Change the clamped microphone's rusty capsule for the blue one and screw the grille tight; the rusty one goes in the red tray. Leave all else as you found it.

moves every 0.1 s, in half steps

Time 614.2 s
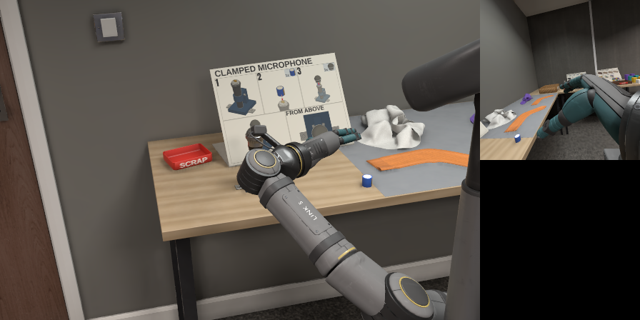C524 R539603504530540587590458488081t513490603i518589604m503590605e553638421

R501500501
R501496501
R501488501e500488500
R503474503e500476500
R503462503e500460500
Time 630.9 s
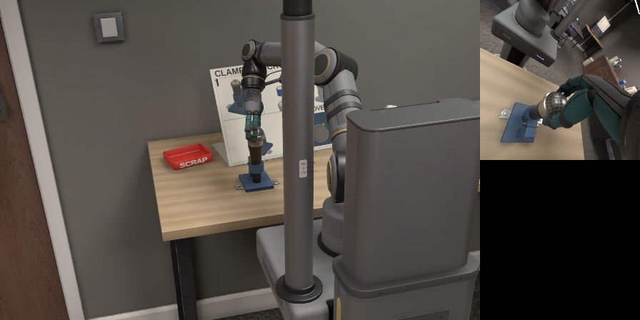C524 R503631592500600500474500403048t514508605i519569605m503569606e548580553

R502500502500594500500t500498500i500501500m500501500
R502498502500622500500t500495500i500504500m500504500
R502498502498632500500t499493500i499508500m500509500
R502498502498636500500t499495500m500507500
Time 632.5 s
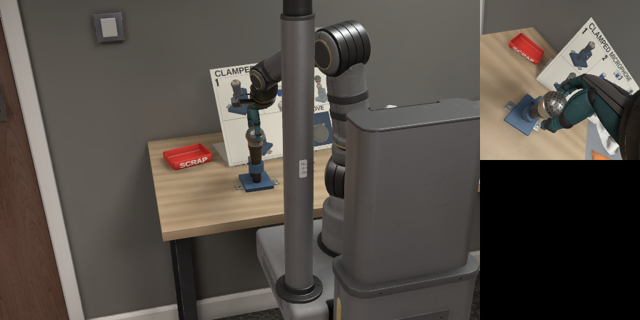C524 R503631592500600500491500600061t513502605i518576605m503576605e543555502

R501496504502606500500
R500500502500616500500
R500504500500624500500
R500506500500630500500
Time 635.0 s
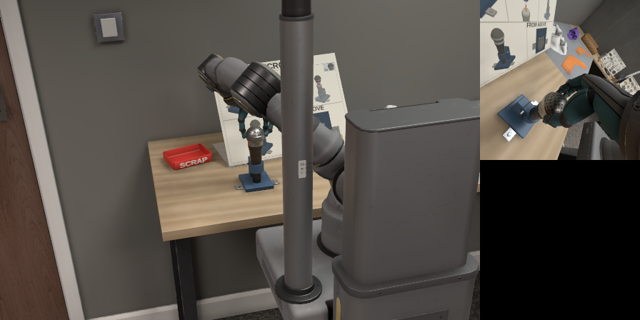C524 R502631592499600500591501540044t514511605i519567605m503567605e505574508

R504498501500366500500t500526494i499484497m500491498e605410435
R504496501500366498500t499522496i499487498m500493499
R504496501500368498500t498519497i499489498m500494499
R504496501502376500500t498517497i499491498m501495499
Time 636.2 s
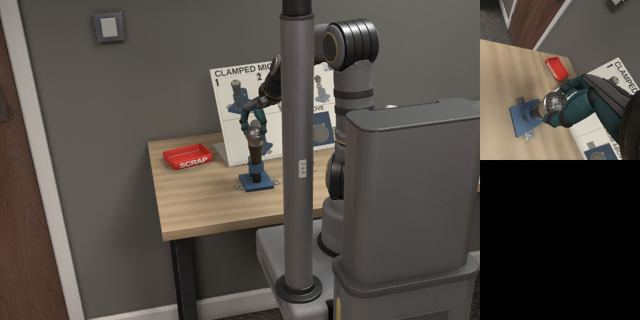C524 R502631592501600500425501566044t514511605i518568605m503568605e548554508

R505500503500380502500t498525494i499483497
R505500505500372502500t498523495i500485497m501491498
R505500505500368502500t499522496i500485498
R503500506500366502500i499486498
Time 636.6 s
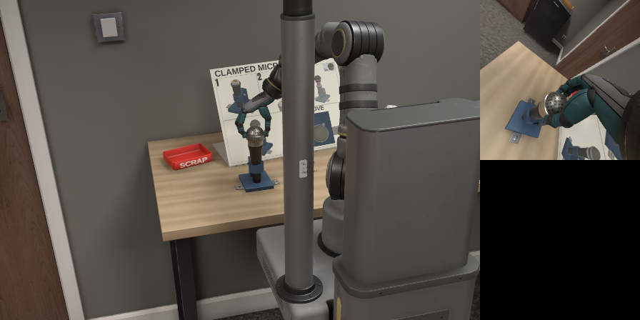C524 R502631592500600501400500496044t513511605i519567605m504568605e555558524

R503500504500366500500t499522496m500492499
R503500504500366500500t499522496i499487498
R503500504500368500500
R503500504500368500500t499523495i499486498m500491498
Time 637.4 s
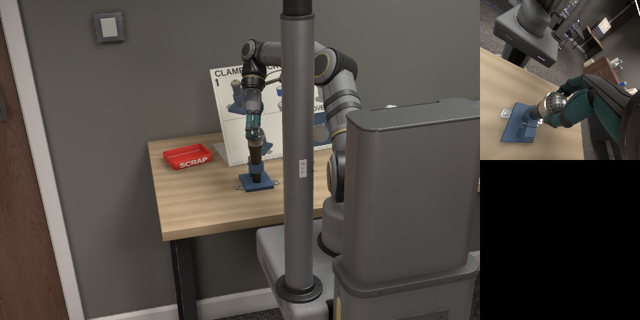C524 R503631592500600500480500402044t513511604i519568605m503568605e547580553

Rt500524495i499483497m501490498
hold
Rt500521496i499486498m500491498
Rt500509499i499494499m500496499
Rt500499500i500501500m499500500
R500500502500506500500t500499500i500501500m500501500
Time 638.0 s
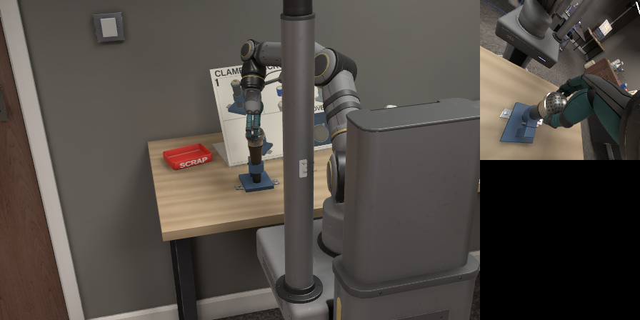C524 R503631592500600500481500402046t513510604i519569605m503569605e547580553

R500500502500514500500t500499500i500502500m500502500
R500500502500548500500t500498500i500502500m500502500
R502500500500586500500t500495500i500504500m500504500
R502498500500618500500t500493500i499507500m500507500
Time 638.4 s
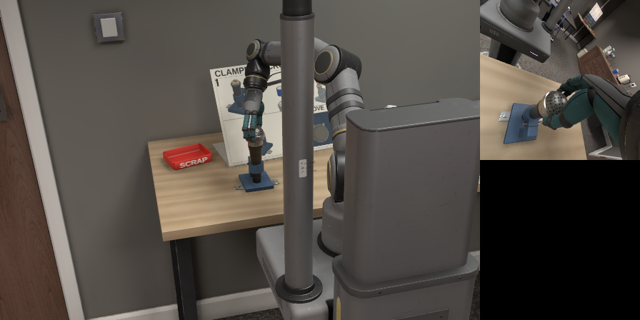C524 R503631592500600500458500409052t513507605i519572605m503572605e551577551

R502498500500630500500t499495500i499505500m500505500
R502498500500634500500i499502500m500502500
R502498500500634500500
R502498502500634502500i500499500
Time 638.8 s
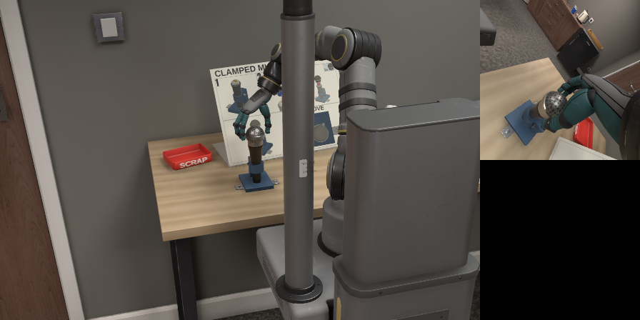C524 R503631592501600500406501466062t513502605i518577605m503576605e557564535

R502498502500634502500
R502500502500634502500
R504500499500634500500
R502500500500622500500
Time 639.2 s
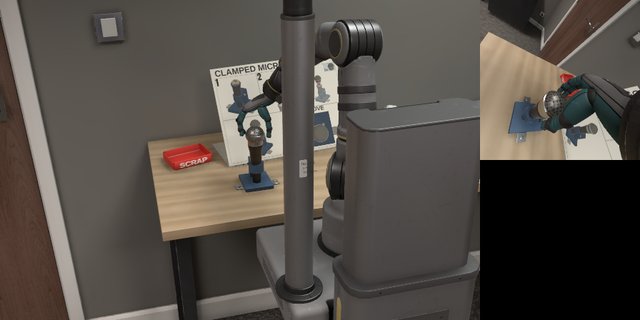C524 R503631592501600499411501545062t513502605i518576605m503576605e551555515

R502498500502608500500
R500498502502596500500
R498498502502592500500e472500462
R498498502502592500500
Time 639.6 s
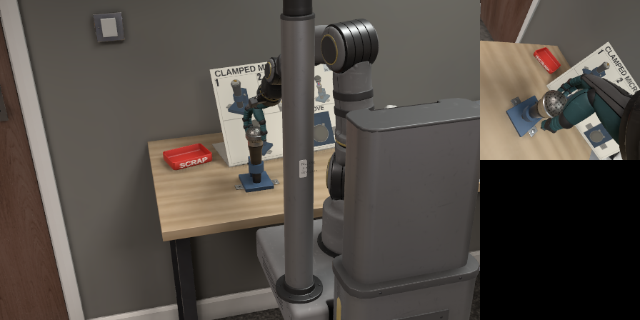C524 R503631592501600499455501589062t513502605i518576605m503576605e546554504

R500498502502592500500e459504482
R500496502502596500500e448508490
R500496502502600500500
R500498502502608500500
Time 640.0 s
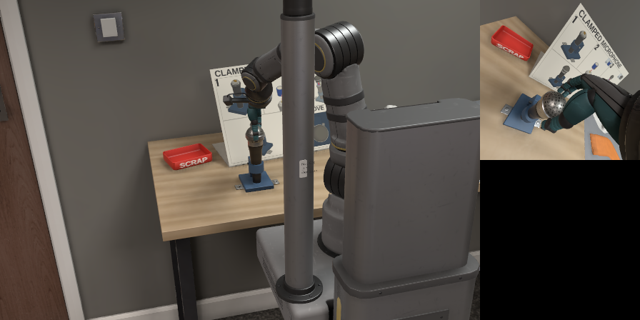C524 R503630592500600500510500599062t513502605i518576605m503576605e538555501

R500502502500618500500
R498504500500626500500
R498504500500630500500
R498504500500632500500e394586561
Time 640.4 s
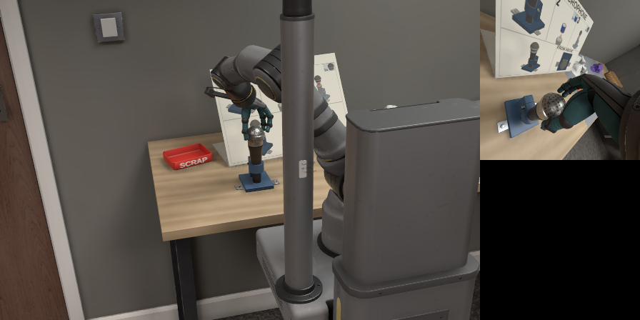C524 R503630592500600500575500566062t513502605i518576605m503576605e513567501

R500502500500632502500
R502502502498632502500e449576603
R502500502498632500500e477568613
R502498502498612500500
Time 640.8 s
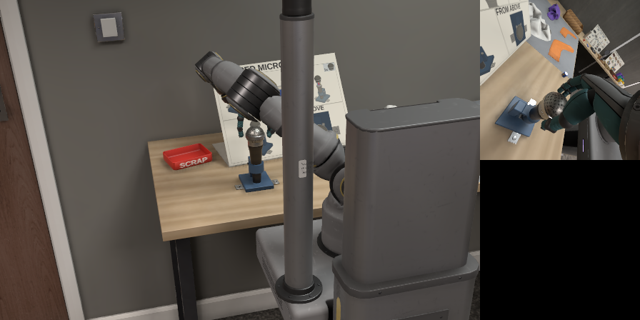C524 R503631592500600500600500492062t513502605i518576605m503576605e502580517

R502498500498570500500
R502496500
hold
hold
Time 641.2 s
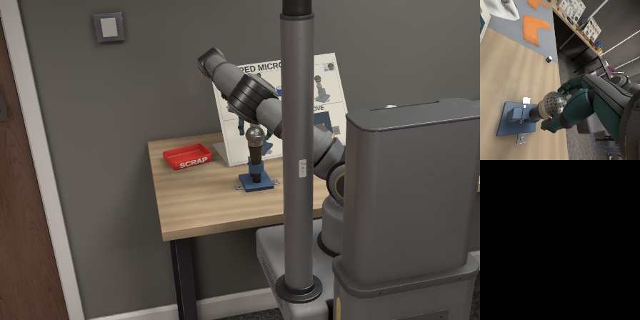C524 R503631592500600500592500462062t513502605i518576605m503576605e502585526

hold
hold
Rt500502500i500498500m500498500
Rt500508500i500492500m500492500
Rt500512500i500488500m500488500
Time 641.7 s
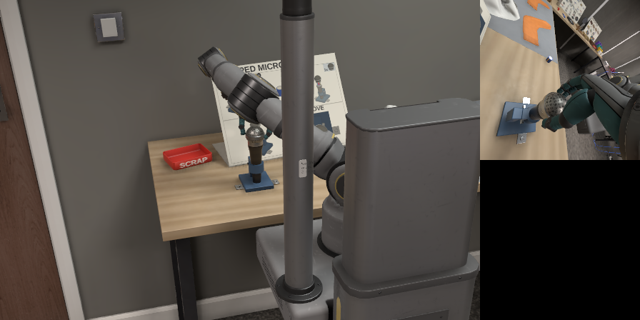C524 R503631592500600500592500462052t513507605i518571605m503571605e502585526

R502500500500498500500t500505500i500497500m500499500
R502500500500488500500t501514498i499491499m500497499
R502500500500472500500t502527494i499484497m500493498
R502498502500438500500t502533492i499479496m500489498
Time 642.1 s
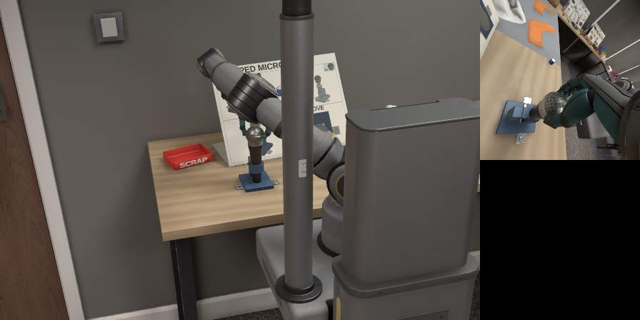C524 R503631592500600500596500472045t513511604i517568605m503569605e502584524

R502498500502404500500i500479496e511446415
R504498499502378500500t502534490i500476495m501488498
R504498499500370500500t503533490i500477495
R504498501500368498500t502531492i499479496m501490498e580416417
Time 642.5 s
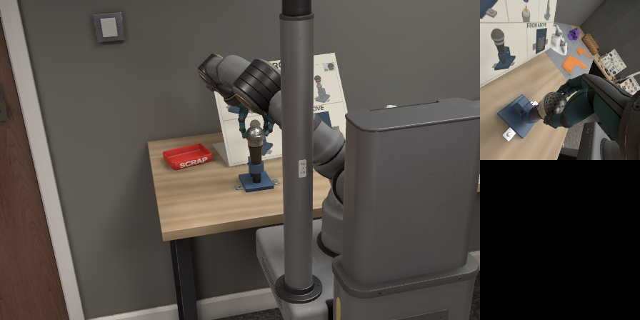C524 R503631592500600500591501541044t513510605i519567605m503567605e506573508

R504498501500368500500t502529493i499482496m500491498
R504496501500366500500t501526494i499484497m500493498
R504496501500370500500t501523496i499487498m500494499
R502498502502386500500t500520496i499488498m501495499e652444515
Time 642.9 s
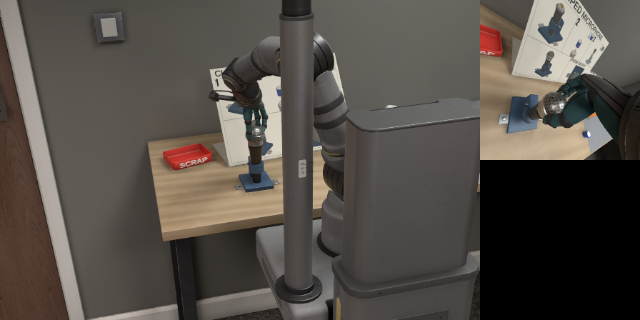C524 R503630592500600500535500594045t514510605i518567605m503567605e526559500

R502500500500406500500t499519497i499489498m501496499e623466522
R502502500500418500500t498518497
R502502502498422500500t498520497i499487498m500494499
R502500502498418500500t499523496i499483498m500492499
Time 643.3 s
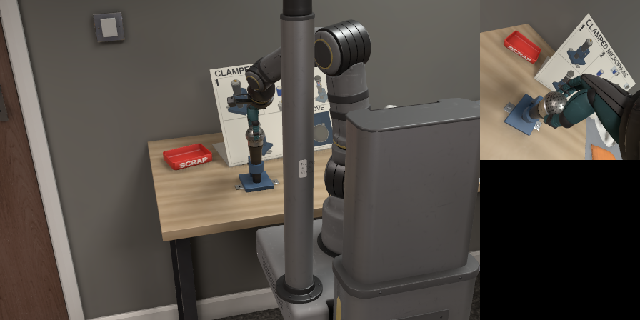C524 R502631592501600499484501599045t513511604i518569605m503568605e543554503

R504500501498416502500t500526494i499481497m500490498
R505500503500412502500t501528493i499479496
R505500503500408502500
R505498503500404502500m501490498
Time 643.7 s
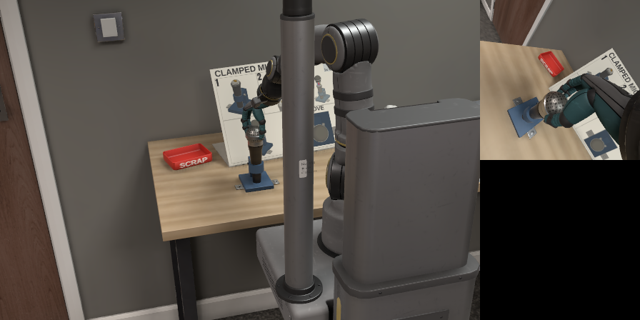C524 R502631592501600500436501576044t513512604i518569605m503568605e547554506

R503498504500392502500
R503498504500380502500t500526494i499480496
R503498504500372502500t500524495i499481497m501491499
R503498504498368502500t500523495i499483497
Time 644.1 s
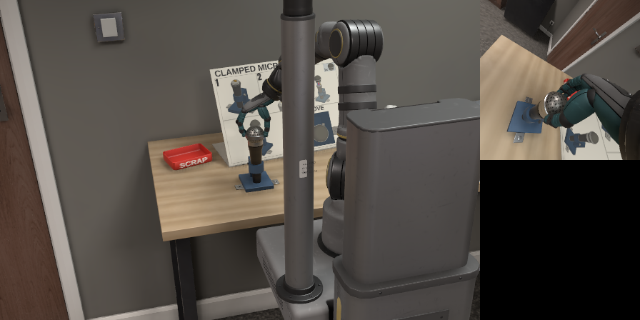C524 R502630592501600501401501515045t512511605i518568605m503568605e553557519

R503498504498368502500t500522496i500484498m501492499
R503498504498368500500t500522496i500485498m501493499
R503498504500368500500t500521496
R503500504500368500500i499486498
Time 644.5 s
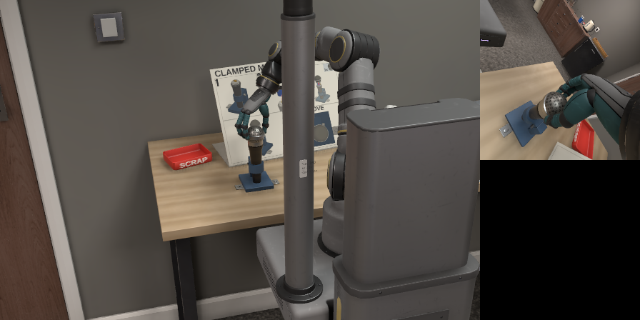C524 R503630592500600501421501439045t512511604i519568605m504568605e556567539

R503500504498368500500
R503500504498370500500t501523495i498484497
R503500504498404498500t501524495m500492498
R502498502500448498500i499483497
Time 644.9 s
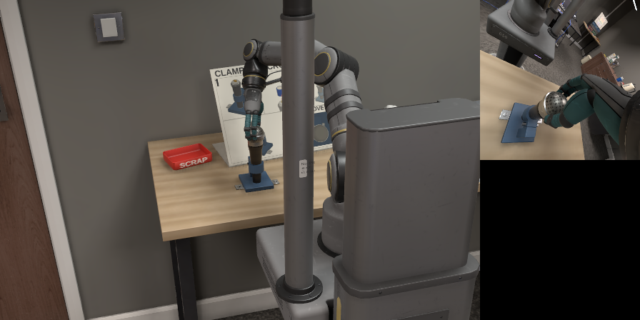C524 R503631592500600500478500403045t512511604i518568605m503568605e548579552

Rt501525495i499482497m500491498
hold
R502498502500500500500
Rt501522496i499485498m501493499
Rt500509499i500494499m500497499
Rt500499500i500501500m500501500
R502500502500506500500t500499500i500501500
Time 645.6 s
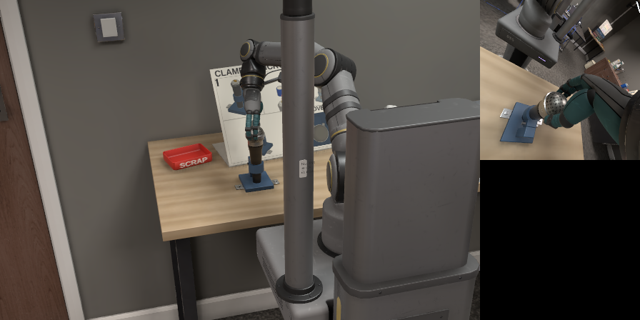C524 R503630592500600500481500402047t512510604i518569605m503569605e547580553

R502500502500514500500t500498500i500501500m500501500
R502500502500548500500t500498500i500501500m500502500
R500498500500586500500t500495500i500504500m500504500
R502498500500618500500t500493500i500508500m500507500
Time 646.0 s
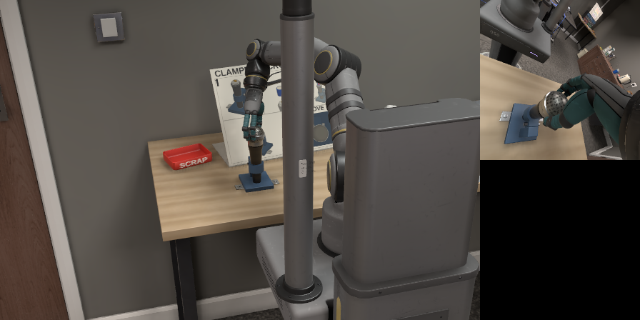C524 R503631592500600500458501409052t512507605i518572605m503572605e551577550

R502498500500630502500t500495500i499506500m501505500
R502498500500634502500i499501500m501502500
R502498500500634502500
R502498500500634500500
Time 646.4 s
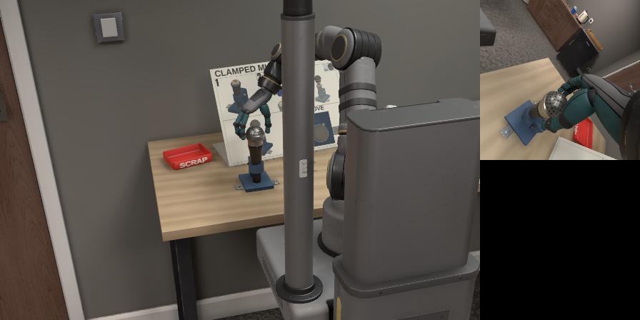C524 R503630592500600500406501466062t512502605i517576605m504576605e557564535

R502500502500634500500
R502500502500634500500
R502500502500634500500
R502498500502622500500
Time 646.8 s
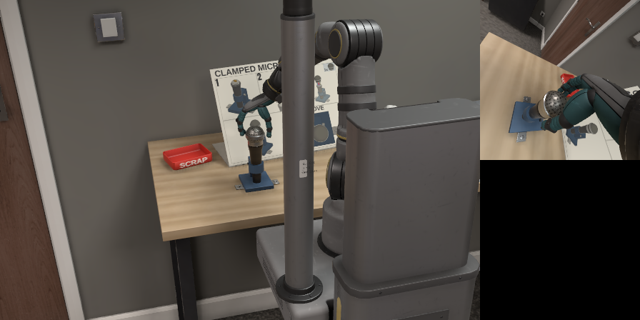C524 R503631592501600499411501545061t512502605i517576605m504576605e551555515

R502498500502610500500
R500498500502600500500
R498498502502594502500e470500460
R496498503502592502500
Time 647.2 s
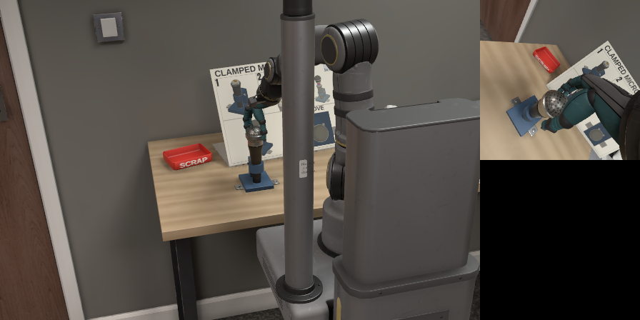C524 R503630592500600499456501590061t512502605i517576605m504576605e546554504

R498498502502592500500e455504483
R498496502502600500500e437510485
R501496504502606500500
R500498502502616500500
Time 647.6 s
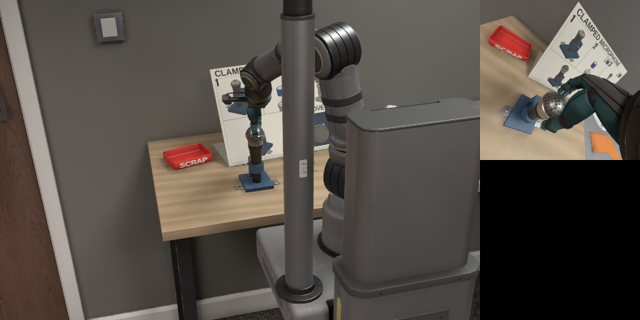C524 R503630592500600500513500599061t512502605i517576605m504576605e536556500

R500502500500624500500
R500506500500630500500
R500506500500632500500
R500504500498632500500e402586572
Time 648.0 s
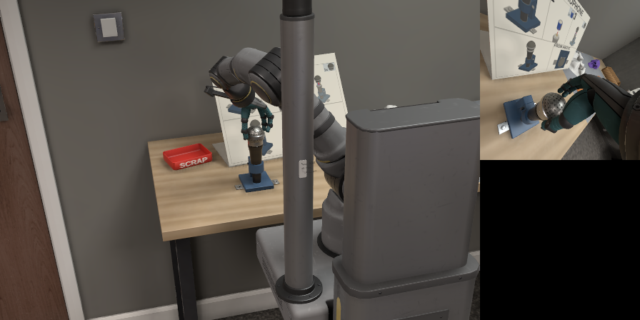C524 R503630592500600501579500562061t512502605i517576605m504576605e511568502

R500502500498632500500
R500500500498632500500e460572609
R500500502500630500500
R502498502500600500500
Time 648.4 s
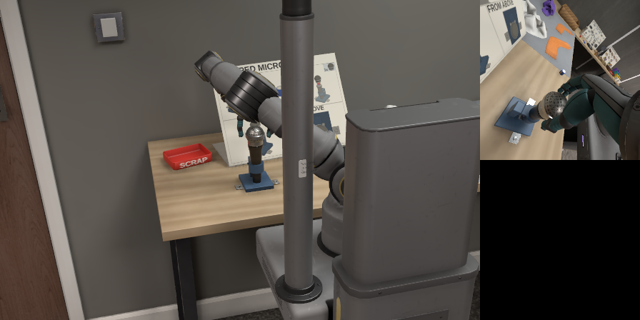C524 R502631592500600500599500486061t512502605i517576605m504576605e501582519

R504498501498556500500
R502496500
R502496500
R502498500500500502500
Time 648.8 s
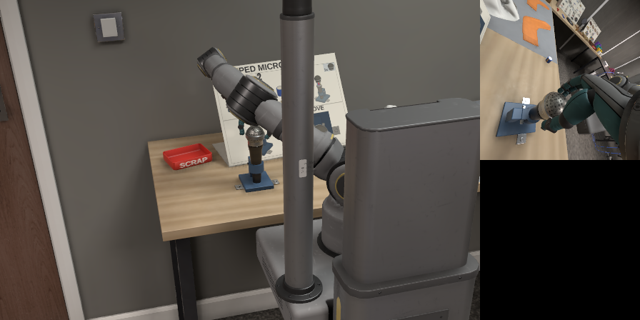C524 R503631592500600500592499462061t512502605i517576605m504576605e501586525

hold
hold
Rt501501500i500499500m500499500
Rt501507500i500494500m500493500
Rt500512500i500488500m500488500
